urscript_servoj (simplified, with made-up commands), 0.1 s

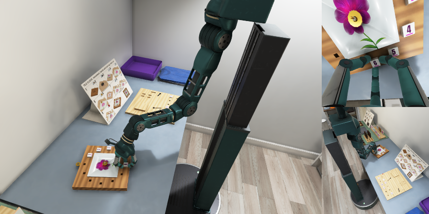R joints -41 7 84 10 -53 165, 378 282 40, -1 0 -100, -60 -80 0, 24, tips 0 -22 153, 16 9 153, -18 10 153. Torso joints 778. Base. Camera 148 841 857, 12 -79 -60, -97 -21 9
servoj([-0.7193, 0.1304, 1.4682, 0.1758, -0.9235, 2.8727])
rq_move(213)
set_thumb([0.000, -0.022, 0.153])
set_index([0.016, 0.009, 0.153])
set_middle([-0.018, 0.010, 0.153])
set_torso([0.778])
set_base([0.000, 0.000, 0.0000])

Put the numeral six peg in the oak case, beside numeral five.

servoj([-0.7197, 0.1296, 1.4734, 0.1745, -0.9278, 2.8739])
rq_move(206)
set_thumb([0.000, -0.023, 0.153])
set_index([0.019, 0.011, 0.153])
set_middle([-0.020, 0.011, 0.153])
set_base([0.000, 0.000, 0.0001])
